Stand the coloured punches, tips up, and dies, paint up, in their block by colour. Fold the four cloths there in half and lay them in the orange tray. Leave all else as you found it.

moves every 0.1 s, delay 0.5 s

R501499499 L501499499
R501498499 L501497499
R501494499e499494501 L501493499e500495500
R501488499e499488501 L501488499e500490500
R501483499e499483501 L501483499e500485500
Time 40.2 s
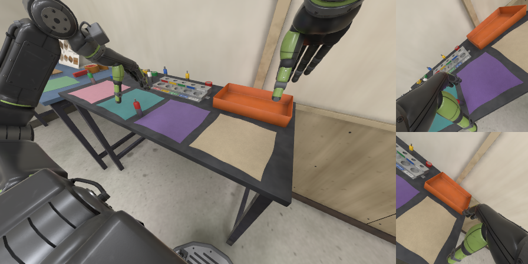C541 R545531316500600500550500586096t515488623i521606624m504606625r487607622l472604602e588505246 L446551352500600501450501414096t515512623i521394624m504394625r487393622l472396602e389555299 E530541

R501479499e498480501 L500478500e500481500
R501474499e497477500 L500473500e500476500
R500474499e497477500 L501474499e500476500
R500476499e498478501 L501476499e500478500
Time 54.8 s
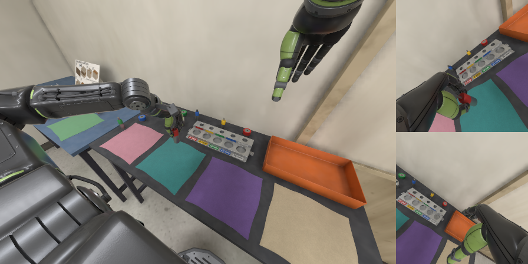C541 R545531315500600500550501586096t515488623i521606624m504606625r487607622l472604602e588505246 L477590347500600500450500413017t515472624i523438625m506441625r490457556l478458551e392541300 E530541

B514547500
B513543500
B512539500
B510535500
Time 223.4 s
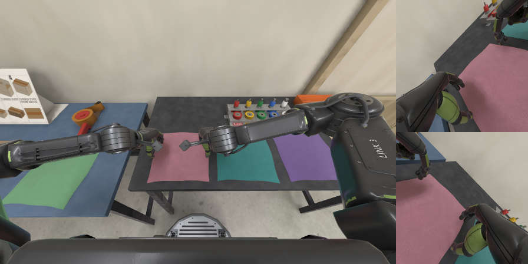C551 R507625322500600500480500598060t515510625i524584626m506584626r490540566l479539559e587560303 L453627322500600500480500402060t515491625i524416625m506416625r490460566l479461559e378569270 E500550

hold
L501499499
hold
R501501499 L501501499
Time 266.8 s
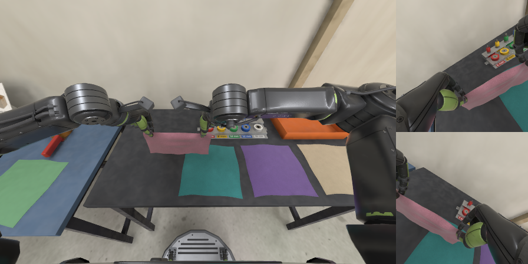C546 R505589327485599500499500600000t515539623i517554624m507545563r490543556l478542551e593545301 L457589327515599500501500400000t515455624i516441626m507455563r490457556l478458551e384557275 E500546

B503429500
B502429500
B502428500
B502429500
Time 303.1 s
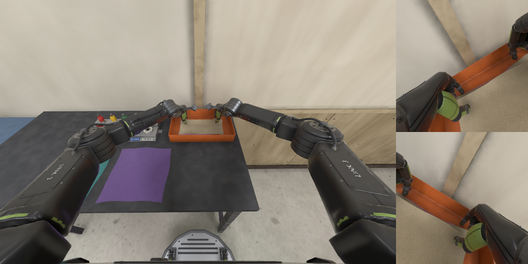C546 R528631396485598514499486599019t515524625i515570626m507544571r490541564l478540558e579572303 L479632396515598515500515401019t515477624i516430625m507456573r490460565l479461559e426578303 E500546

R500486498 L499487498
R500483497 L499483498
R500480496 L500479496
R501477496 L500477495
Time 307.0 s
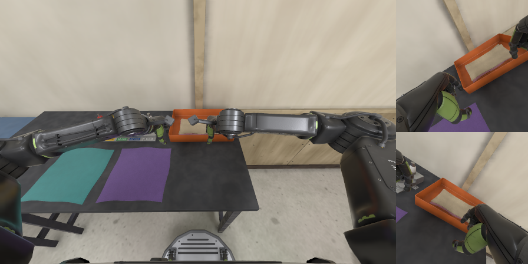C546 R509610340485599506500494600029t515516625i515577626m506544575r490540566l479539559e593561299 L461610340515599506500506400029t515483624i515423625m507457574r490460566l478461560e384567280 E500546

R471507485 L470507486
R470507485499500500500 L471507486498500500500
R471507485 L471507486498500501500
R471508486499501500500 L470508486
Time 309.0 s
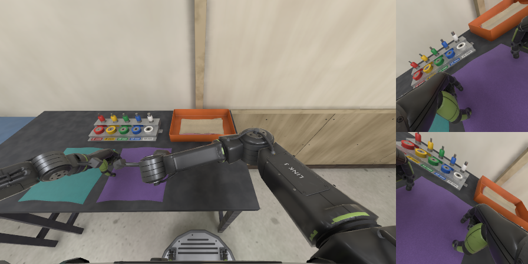C546 R459633316485599500501500600029t515516625i515577626m506544575r490540566l479539559e542580305 L410633317515599499499499400029t515483624i515423625m507457574r490460566l478461560e367558233 E500546

R502499500
L502499500
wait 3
R501500498 L501499498
R501501498 L501501497
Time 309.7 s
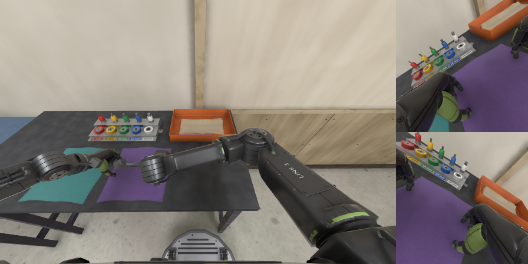C546 R460633317485599500501500600029t515516625i515577626m506544575r490540566l479539559e543580305 L411633317515599499499499400029t515483624i515423625m507457574r490460566l478461560e367558233 E500546

R500502498e497507497 L501502496
R500503498e498510496 L502503496
R501504497e499511496 L502504497
R501503498e499510496 L502504498
R501502499 L501503499
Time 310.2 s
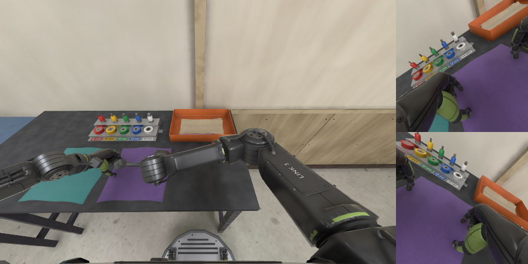C546 R460633316485599500501500600029t515516625i515577626m506544575r490540566l479539559e543580305 L411633317515599499499499400029t515483624i515423625m507457574r490460566l478461560e367558233 E500546

R501501500 L501502499
R501501499
Li499500501
hold
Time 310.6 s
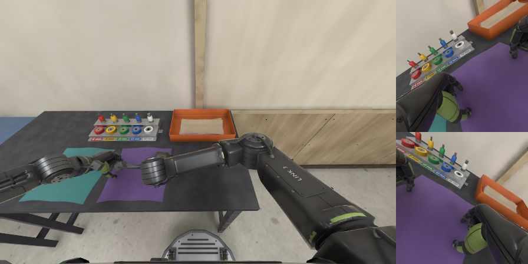C546 R460635316485599500501500600029t515516625i515577626m506544575r490540566l479539559e543585303 L411636316515599499499499400029t515483624i515423625m507457574r490460566l478461560e367558233 E500546

hold
R501500499t500507500i499494500 Lt500495500i500505500
L500501498i500506500
R501501499t500507500 Lt500495500
R501501499t500506499i500492499 Lt500496500i500507500
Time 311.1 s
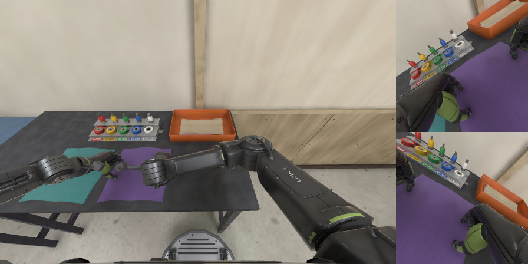C546 R459636316485599500501500600029t515516625i515577626m506544575r490540566l479539559e542585303 L411636317515599500499500400029t515484624i515424626m507457574r490460566l478461560e366558234 E500546

Rt500506499i500492499 Lt500496500i500502499
Ri501492499
R501501498499500500500t500504500i501493500 Lt500496500
Ri501498500 Li500501500
Rt500504500 Lt499496500i500499500
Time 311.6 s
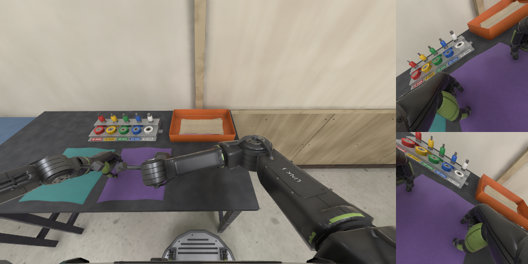C546 R459636316485599500501500600024t515521625i514575626m506544575r490540566l479539559e542585303 L411636317515599500499500400023t515479624i515425626m507457574r490460566l478461560e366558233 E500546

Rt500504500 Lt499496500
Rt500504500 Lt499495500
Rt500504500
R500501499499500500500t500505500 Lt500495500
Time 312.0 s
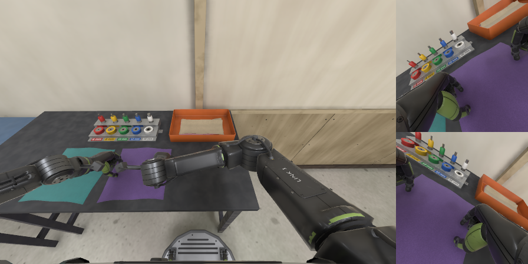C546 R459636316485599500501500600017t515526624i515571626m506544575r490540566l479539559e542585303 L411636316515599499499500400020t515476624i515425625m507457574r490460566l478461560e366558233 E500546

L500502500t500494499
Rt500506499 Lt499497499
Rt500507499 Lt500494499i501504500m500500499r500500499l501500499
Lt500490497i501509499m500500497r500500497l501499498
L501502500499500500500t500488497i501511499l501500497
Rt500503500 Lt500488497m500500497r500500497l501500497
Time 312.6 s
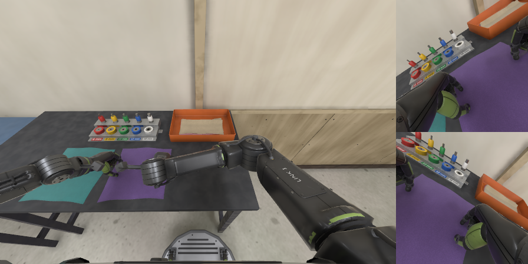C546 R459636316485599499501501600013t515530625i515572626m506544575r490540566l479539559e542585303 L411636316515599499499499400019t515474625i515423625m507457574r490460566l478461560e366558234 E500546

R501501499 Lm500500497r500500497l501500497
Rt500503501 Lt500497500i501507499m500500497r500500497
Rt500503500 Lt500498500i501507499m500500497r500500497l500500498
Rt500504500 Lt499504502i499498500m500500505r500500505l499500504
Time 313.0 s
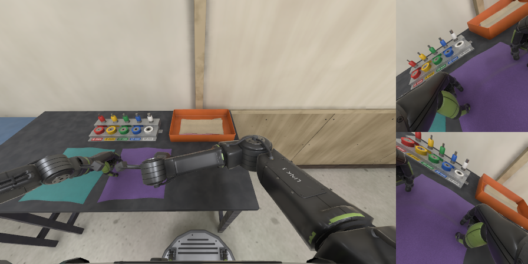C546 R459636316485599499501501600006t515537624i515571626m506544575r490540566l479539559e542585303 L411636317515599499499499400009t516466623i515428625m507457572r490460564l479461558e366558234 E500546

Rt500507500 Lt499503502
L501501498500500501500
L500501498502500501500t500499501
Rt500506498i500494499 L500501498503500500500t500498501i500498501
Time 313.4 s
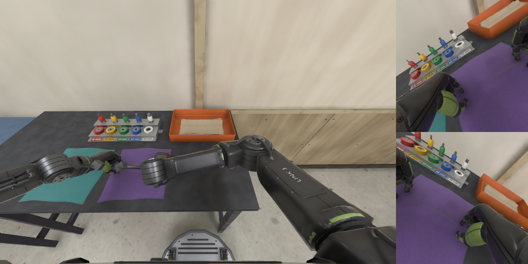C546 R459636316485599499501501600004t515539625i515570626m506544575r490540566l479539559e542585303 L411636317515599499499499400002t516461622i516431625m507457569r490460561l479461555e366558234 E500546

R501501500501500500500t501510496i501489498m500499498r500500498l500500499 L500501499504500500500t500498501
Rt501514495i501486497m500500497r500500497l501500497 L500502499504500500500t499497500i500499500
Rm500500497 Lt499495500
Rm500500497r500500497l501501497 Lt499496498i500504499
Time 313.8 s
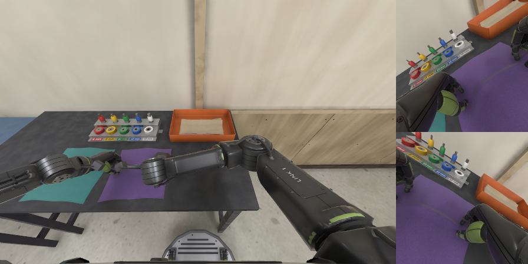C546 R459636316485599499501501600000t515542626i515571626m506544575r490540566l479539559e542585303 L411636317515599500499500400005t515463624i515429625m507457574r490460566l478461559e366558234 E500546

Rm500500497r500500497l501500498 Lt499498499i500501500
Rm500500497l500500498 Li500504500
Rm500500497r500500497l500500498 L501502501t499501500i500503501
Rm500500497l500500498 Li500504500
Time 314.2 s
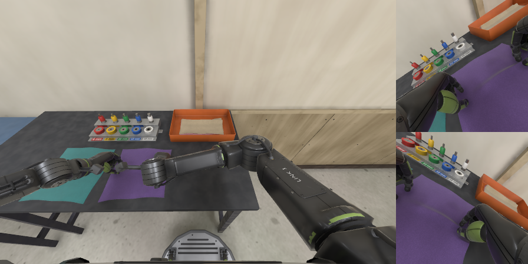C546 R459636316485599500501500600000t515549624i516563625m506544572r490540563l479539557e542585304 L411635316515599505499505400005t516461625i515427625m507457574r490460566l478461559e366558232 E500546

R501499500m500500497r500501497l500501498 L501499500i500505500
Rm500500497l500501498 Li500506500
R501500500m500500497r500501498
Rm500500497r500501498l500501499 Li500505500
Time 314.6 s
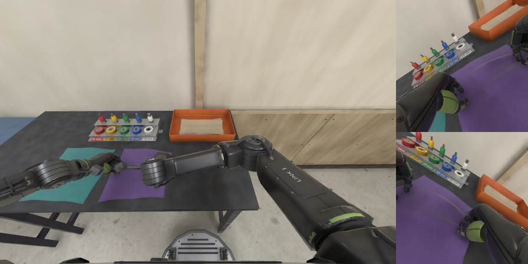C546 R459636316485599500501500600000t515549624i515563625m507544569r490540561l479540555e542585304 L411636316515599505499505400003t516461625i515430625m507457574r490460566l478461559e366558232 E500546

Rm500501498l500501499 Li501506500
Rm500501498r500501499 Li501506500
Rr500502499 Li501506500
Li501506500
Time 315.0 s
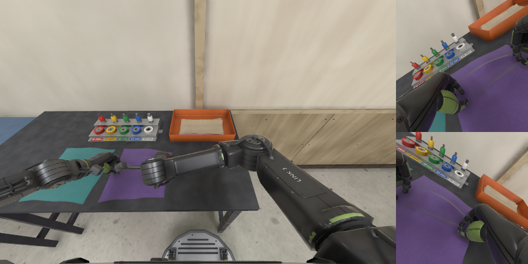C546 R459636316485599500501500600000t515549624i515563625m507544566r490541558l478541552e543585303 L411635316515599505499505400001t515462625i515436626m507457574r490460566l478461559e367557232 E500546

R501498500 L501498499i501506500
R501496500 L501496500499500500500i501506499
R501495499 L500495500i501506499
R501494499 L501494500499500500500t500498499i500502499
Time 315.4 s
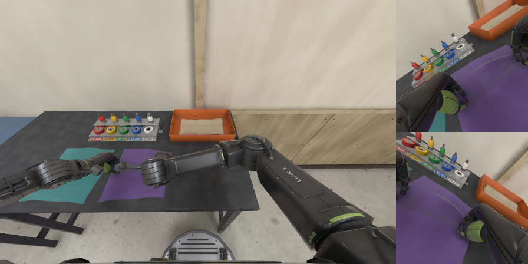C546 R459636316485599500501500600000t515549624i515563625m507545563r490542556l478542551e542585303 L411635316515599505499505400000t515462625i516442626m507457574r490460566l478461559e367558232 E500546

R501493499 L501494499499500500500t501493498i501506498m500500499r500500499l501500499
R501494499 L501494499498500500500t501486496i501510496m500500497r500500497l501500497
R501496499 Lt501489497i501505498
Lt501494499i500501500m500500497r500500497
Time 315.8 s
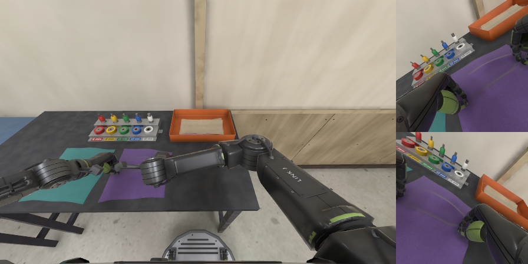C546 R459635316485599500501501600000t515549624i515563625m507545563r490543556l478542551e543584303 L411635316515599504499504400000t515462625i517449626m507457574r490460566l478461559e367557231 E500546

Lt501495499i500499500m500500497r500499498l500499499
Lt501496499i500498500m500500499r500499499l500499500
Li500498500m500500501r500499501l500500501
Lt501497499i500498500m500500502r500500502
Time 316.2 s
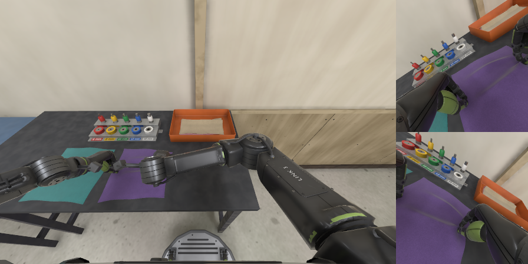C546 R459633316485599500501500600000t515549624i515563625m507545563r490543556l478542551e543584304 L411633316515599502499502400000t514462625i517452624m507457572r490460564l479461557e367557231 E500546

Lt500507501i498488503m500500503l500500502
Lt500523501i498474503r500500502l500500502
Lt500531500i498464501m500500503r500500502
Lt500526498i499473499
Li499479497l500501501
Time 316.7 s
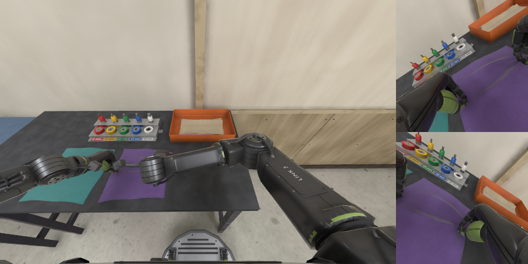C546 R459633316485599500501500600000t515549624i515563625m507545563r490543556l478542551e543583304 L411633316515599501499502400000t514462625i517451625m507457571r490459563l479460557e367557231 E500546

Lt500505499i500493498
hold
Li500502499
Lt501499500
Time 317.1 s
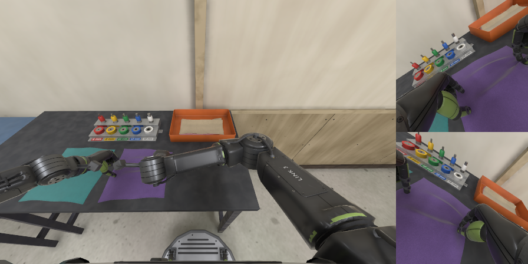C546 R459633316485599500501500600000t515549624i515563625m507545563r490543556l478542551e543583304 L411633316515599501499502400036t514489625i515419628m507457574r490460566l478460559e367557231 E500546

hold
hold
hold
hold
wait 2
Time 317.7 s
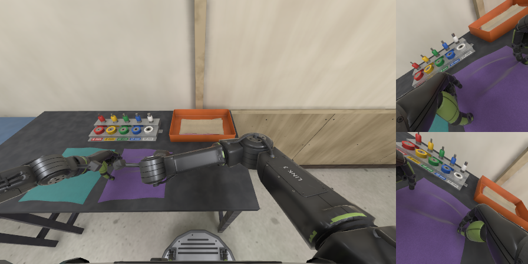C546 R459633316485599500501500600000t515549624i515563625m507545563r490543556l478542551e543583304 L411633316515599501499502400044t515494624i515413625m507457575r490460566l478461560e367557231 E500546

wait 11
L501501499
L501503499
L501504499
L501504499
L501504499
L502504498
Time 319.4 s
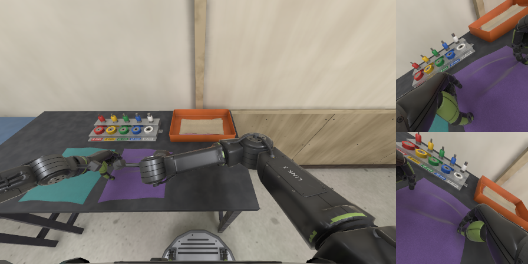C546 R459633316485599500501500600000t515549624i515563625m507545563r490543556l478542551e543583304 L411633316515599502499502400044t515494624i515413625m507457575r490460566l478461560e367557231 E500546

hold
L501502498
hold
hold
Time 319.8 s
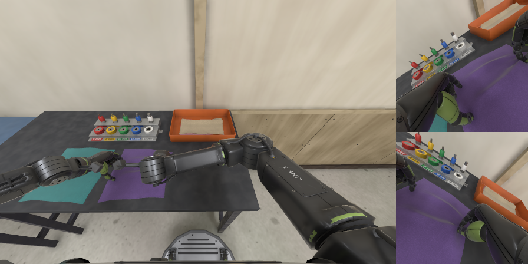C546 R459633316485599500501500600000t515549624i515563625m507545563r490543556l478542551e543583304 L411635316515599501499502400044t515494624i515413625m507457575r490460566l478461560e367558232 E500546

Lt500495500i500506500
L501501499
hold
Lt500495500i500505500
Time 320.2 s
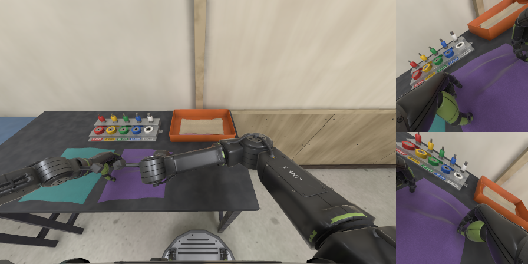C546 R459633316485599500501500600000t515549624i515563625m507545563r490543556l478542551e542584304 L411636316515599501499502400044t515493624i515413625m507457575r490460566l478461560e366558233 E500546

Li500505500
Lt500499500i500505500
Li500505500
Li500505500
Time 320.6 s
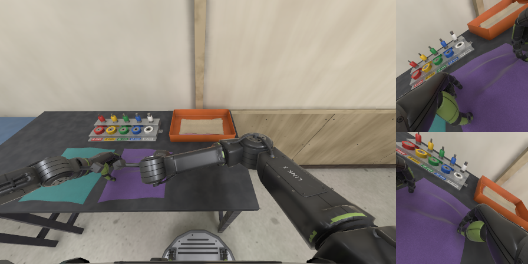C546 R459633316485599500501500600000t515549624i515563625m507545563r490543556l478542551e542584304 L411636316515599501498501400040t514492624i515418625m507457575r490460566l478461560e367558233 E500546

L500501499i500505500
Li500505500
Li500505500
Li500505500
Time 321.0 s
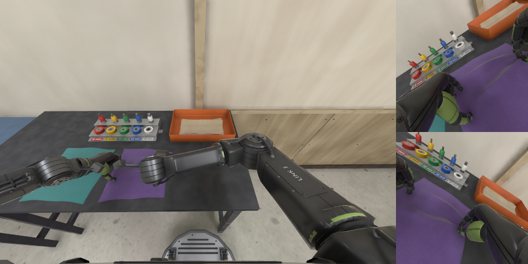C546 R459633316485599500501500600000t515549624i515563625m507545563r490543556l478542551e542584304 L411636316515599501499501400038t514493624i515424625m507457575r490460566l478461560e367558233 E500546

Li500506500
Li500506500
Li500507500
Li501509499
L500501497499499501500t501493500i501508498m500500499
Lt501488500i502512497m500500497r500500498l501499498
Lt501486500i502512497r500500497
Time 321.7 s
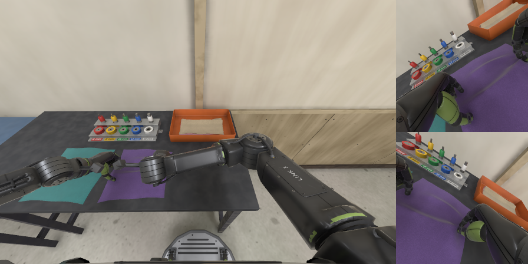C546 R459633316485599500501500600000t515549624i515563625m507545563r490543556l478542551e542584304 L411636316516599502498502400035t514493624i515429626m507457575r490460566l478461560e366558233 E500546

L501501499i501508498m500500497l501499497
Lt500488499i500505499m500500497r500500497l501500497
Lt500498500i499497502m499500503r500500503l500501502
Lt500499500i499497503
R501499500 Li499498502
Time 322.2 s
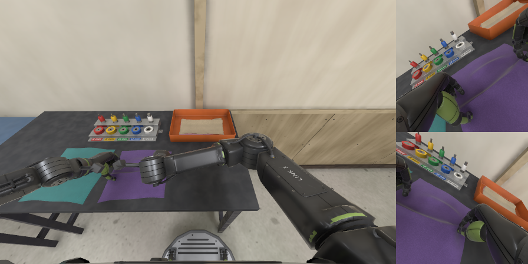C546 R459633316485599500501500600000t515549624i515563625m507545563r490543556l478542551e542584304 L411636316515599501499501400027t515490624i516439624m507457573r490460565l479461559e367558233 E500546

Li500503500
L501499499500500500500i500504500
L501499499i500504500
Li500505500
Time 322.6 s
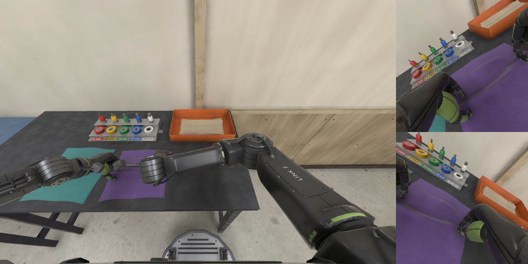C546 R459633316485599500501500600000t515549624i515563625m507545563r490543556l478542551e542584304 L411636316515599500499501400022t515487624i516443624m506457572r490460564l479461558e367558233 E500546

R501499499 Li501505499
Li501506499
Li501505499
hold
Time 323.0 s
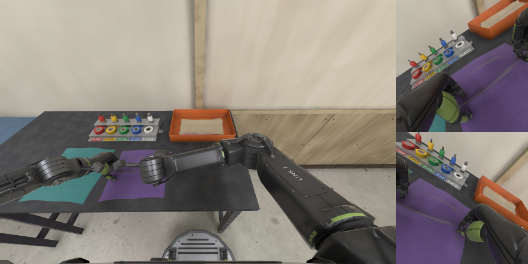C546 R459633316485599500501500600000t515549624i515563625m507545563r490543556l478542551e542583304 L411636316515599500499500400022t515488624i516444626m506457574r490460566l479461559e367558233 E500546

Lt500494500i500501500
Lt501488499i501505498m500500498r500500498l500500499
Lt500491500i500501500m501500500r499500500l500499500
Lt500491500
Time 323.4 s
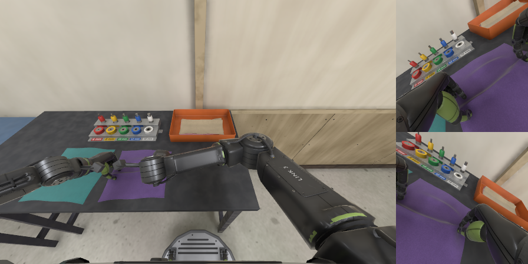C546 R459633316485599500501500600000t515549624i515563625m507545563r490543556l478542551e543583304 L411636316515599500499500400019t515487624i517450625m506457574r490460566l479461559e367558233 E500546

Lt499494500m500500501r500500501l500500501
Lt500493500
Lt500492500
Lt500491500
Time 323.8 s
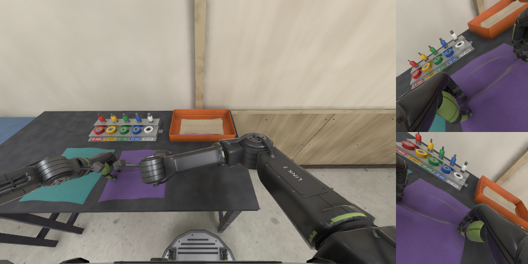C546 R459633316485599500501500600000t515549624i515563625m507545563r490543556l478542551e543583304 L411636316515599500499500400010t515481624i518456623m506457573r490460565l479461559e367558233 E500546

Lt500494499i499500500
Lt500490498i501505498m500500499r500500499l501500499
Lt501487496i502509496m500500497r500500497l501500497
Lt501488497i502509496
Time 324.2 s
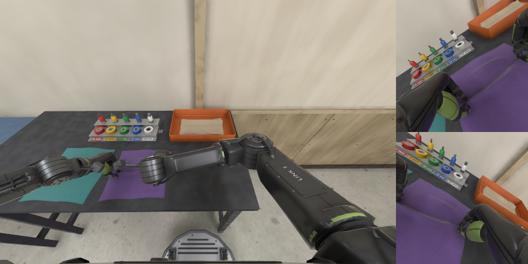C546 R459633316485599500501500600000t515549624i515563625m507545563r490543556l478542551e542584304 L411636316515599500499500400005t515476625i518454624m506457574r490460566l478461560e367558233 E500546

Lm500500497r500500497l501500497
Lm500500497r500500497l501500497
Lm500500497r500500497
Lm500500497r500500497l500500498
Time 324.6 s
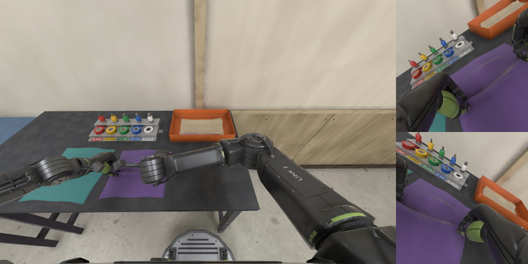C546 R459633316485599500501500600000t515549624i515563625m507545563r490543556l478542551e542583304 L411636316515599500499500400001t515471625i518455624m506457574r490460566l479461559e367558233 E500546

Lm500500497r500500497l500500498
Lm500500497l500500498
R501500499 L501500499m500500497r500499497l500499498
R501503500 Lm500500497
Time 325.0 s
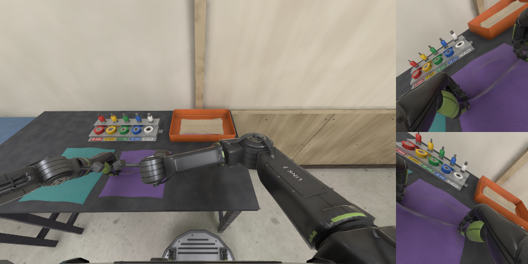C546 R459633316485599500501500600000t515549624i515563625m507545563r490543556l478542551e543583304 L411636316515599500499500400000t516470624i520455624m506456570r490460562l479461555e367558233 E500546

R501504500 L501500498m500499498
R501504500 Lr499499499l500499499
R501504500 L501500497m500499499
R501504499 Lr499499499l500499499
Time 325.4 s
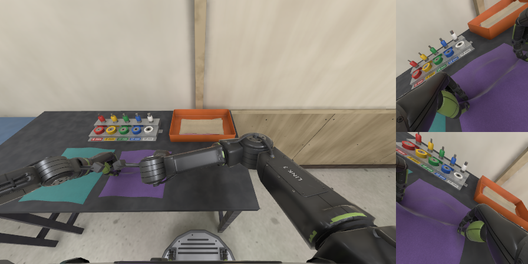C546 R459633316485599500501500600000t515549624i515563625m507545563r490543556l478542551e543584304 L411636316515599500499500400000t516470624i520455624m506456566r491460559l479461553e367558233 E500546

R501502499501500500500 Lr500498499
hold
R501499499
hold
